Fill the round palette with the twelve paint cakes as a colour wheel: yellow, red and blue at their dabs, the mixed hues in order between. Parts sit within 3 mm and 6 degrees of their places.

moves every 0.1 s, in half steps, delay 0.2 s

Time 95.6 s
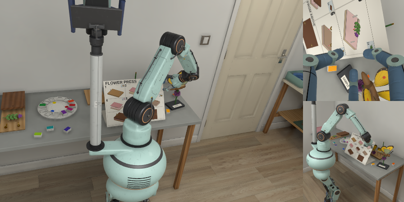C533 R555720645447571547538470588043t500471646i525515646m474515646e541614570

R536626527503502492500
R519626519500500494500
R507610511
R502588504
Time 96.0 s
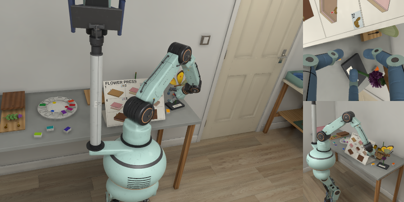C533 R565745650452572549538467586043t500471646i525515646m474515646e554630581

R500564500
R498544500
R500522500
R500508500
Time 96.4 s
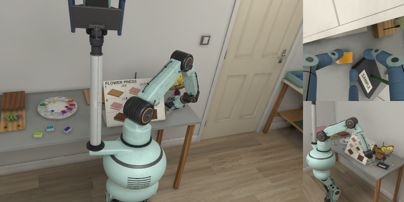C533 R566763651453573549538466586043t500471646i525515646m474515646e560645588

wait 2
R498502502t500504500i496498500m504498500
R498502504
R500504506t500504500i496498500m504498500
R500506506t500504500i496498500m504498500
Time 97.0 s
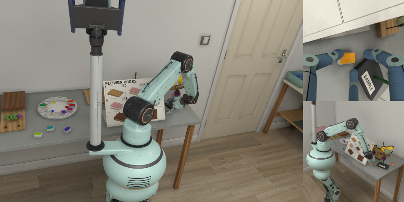C533 R566764651453573549538466586042t500471646i525514646m475515646e560645588

R497508508t500504500i496498500m504497500
R497508508t500504500i496498500
R499510508t500504500i496497500m504497500
R499510508t500504500i496497500m504498500
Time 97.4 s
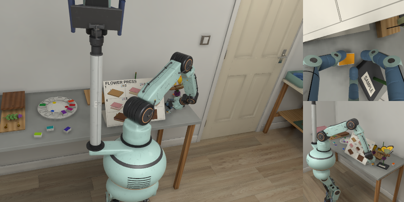C533 R565766653453573549538466586031t500477646i520512646m479512646e560647589

R498510506t500504500i496497500m504498500
R498508504t500504500i496498500m504498500
R500508502t500504500i496498500m504498500
R500506500t500504500i496498500m504498500
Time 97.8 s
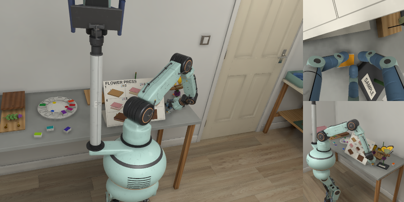C533 R565768654453573549538466586021t500482646i515509647m484510646e560649590

R500504500t500504500i496497500m504497500
R500504500t500504500i497498500m504497500
R500508500t500502499i497498498m503498498
R500510500t500504498i493496497m506497497
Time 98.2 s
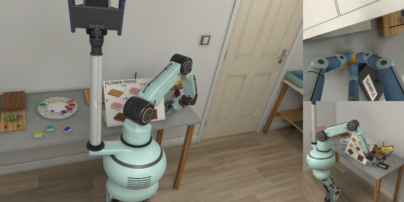C533 R565769655453573549538466586011t500487646i511506647m488507647e561650591

R500510500t500503499i493496497m506497497
R502506500
R504504498500500498500
R506504496
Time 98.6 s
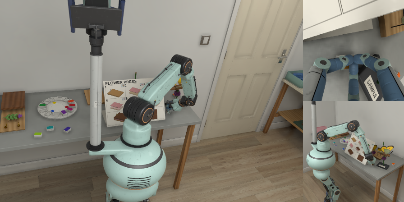C533 R565770654453573549538466586000t500493644i507504645m493505645e561651591

R511504491
R517504485
R521504482
R526504480
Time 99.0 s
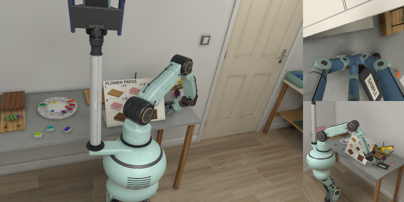C533 R566770654453573550538466586000t500493644i506504646m493505645e562651590

R526504480
R528504478
R528504478
R526504478
